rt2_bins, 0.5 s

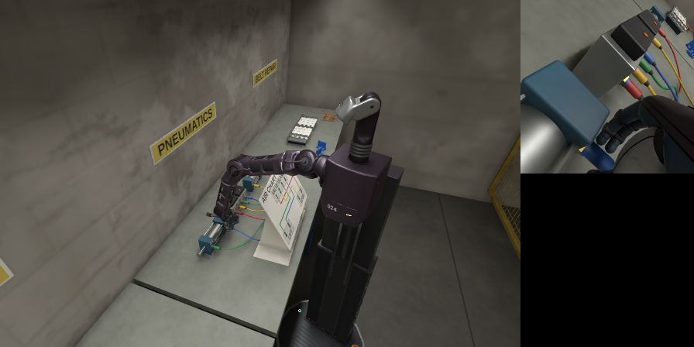R 113 -561 59, 8 7 -99, -94 -31 -10, 25, tips 12 21 105, 20 58 105, 6 58 105, -8 34 55, -18 33 49. Base. Camera 855 221 1132, -65 -51 -56, -61 79 0

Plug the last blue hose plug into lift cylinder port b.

0 128 141 178 130 123 137 129 128 122 128 128 134 128 127 133 128 128 128 128 128 128 128 128 128 128
